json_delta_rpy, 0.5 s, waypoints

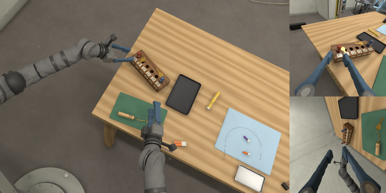R 675 -121 231, 72 60 -35, -41 -5 -91, 36. L 832 191 89, 76 -35 -55, -42 -91 0, 36. Camera 270 -279 1286, 36 19 -91, 72 -68 14

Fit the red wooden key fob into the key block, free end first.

{"right": {"position": {"x": -0.1, "y": 0.0, "z": 0.0}, "rotation": {"roll": -0.1, "pitch": 0.0, "yaw": -0.1}}, "left": {"position": {"x": -44.2, "y": 19.0, "z": 43.2}, "rotation": {"roll": -0.1, "pitch": 0.1, "yaw": -0.4}}}
